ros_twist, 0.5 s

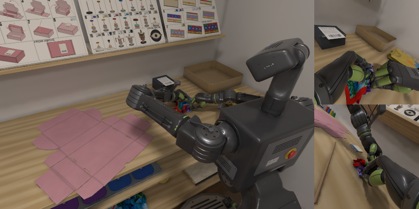R 499 -59 777, 34 31 -89, 66 59 46, 0, tips 16 46 121, 22 53 125, 5 51 123, -10 40 62, -21 40 56. L 547 -52 806, -31 -76 -57, -93 38 0, 0, tips 16 -42 123, 24 -52 126, 6 -49 123, -9 -38 58, -20 -38 55. Base. Camera -291 546 1466, 75 -34 -57, -40 -91 2

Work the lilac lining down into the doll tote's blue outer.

right_twist: {linear: {x: 0.001, y: 0.002, z: -0.001}, angular: {x: 0.01, y: -0.02, z: 0.00}}
right_gripper: {position: 0.003}
right_thumb: {thumb_x: -0.004, thumb_y: -0.023, thumb_z: 0.009}
right_index: {index_x: 0.002, index_y: 0.010, index_z: 0.004}
right_middle: {middle_x: 0.001, middle_y: 0.010, middle_z: 0.005}
right_ring: {ring_x: 0.000, ring_y: 0.000, ring_z: 0.006}
right_little: {little_x: -0.001, little_y: -0.001, little_z: 0.005}
left_twist: {linear: {x: 0.000, y: 0.000, z: 0.000}, angular: {x: 0.00, y: 0.00, z: 0.00}}
left_gripper: {position: 0.000}
left_thumb: {thumb_x: 0.000, thumb_y: 0.000, thumb_z: 0.000}
left_index: {index_x: 0.000, index_y: 0.000, index_z: 0.000}
left_middle: {middle_x: 0.000, middle_y: 0.000, middle_z: 0.000}
left_ring: {ring_x: 0.000, ring_y: 0.000, ring_z: 0.000}
left_little: {little_x: 0.000, little_y: 0.000, little_z: 0.000}
cmd_vel: {linear: {x: 0.000, y: 0.000}, angular: {z: 0.000}}
